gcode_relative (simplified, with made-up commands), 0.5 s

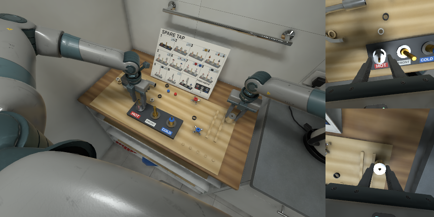R 632 -140 61, 1 0 -100, -10 -100 0, 38. L 498 339 92, 0 0 -100, -10 -99 0, 53. Base. Head 24 56. Camera 122 30 738, 50 23 -84, 41 -91 0

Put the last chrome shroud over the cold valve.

T1 G91 G1 X-52.1 Y95.1 Z46.4 A0.2 B0.4 C-0.1 S25.4
T2 G91 G1 X76.0 Y-68.3 Z31.0 A-0.2 B-0.1 C0.0 S37.7
